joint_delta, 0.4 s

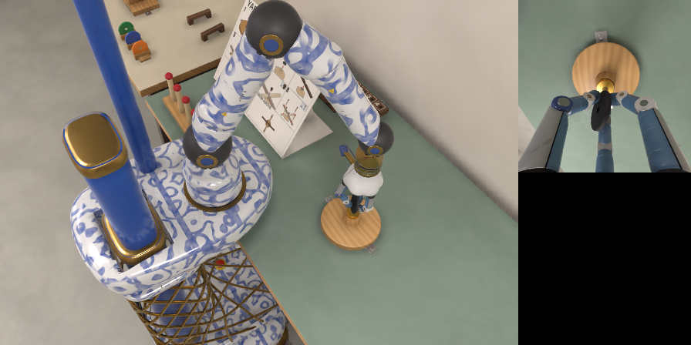R joints 30 20 -10 125 4 36 -6, 338 -225 105, -2 0 -100, 81 -59 -2, 6, tips 0 -15 147, 9 6 143, -6 4 145. Torso joints 586. Base. Camera -178 -639 1103, 29 51 -81, 85 -52 -2

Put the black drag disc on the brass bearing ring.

R497494500497498509503494t500508497i498498499m512493493 B500500500
